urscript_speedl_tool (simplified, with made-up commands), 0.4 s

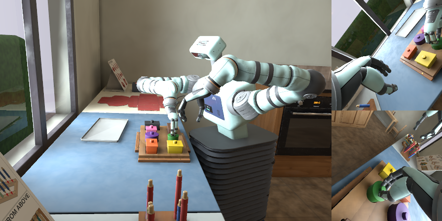R 51 380 1037, 2 100 1, 7 1 -100, 10, tips 13 27 105, 20 51 106, 5 50 105. L 101 246 816, 0 100 0, 99 0 -10, 32, tips 12 -17 105, 20 -61 105, 6 -62 106. Base. Camera 1247, 1 26 97, 100 -5 0

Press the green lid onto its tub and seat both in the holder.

right: speedl(in_tool([0.000, 0.000, 0.000, 0.00, 0.00, 0.00]), a=5)
right: rq_move(214)
right: set_thumb([-0.001, -0.012, 0.004])
right: set_index([0.001, 0.009, 0.002])
right: set_middle([0.000, 0.005, 0.001])
left: speedl(in_tool([0.000, 0.000, 0.000, 0.00, 0.00, 0.00]), a=5)
left: rq_move(153)
left: set_thumb([0.000, 0.000, 0.000])
left: set_index([0.000, 0.000, 0.000])
left: set_middle([0.000, 0.000, 0.000])
set_base([0.000, 0.000, 0.000])
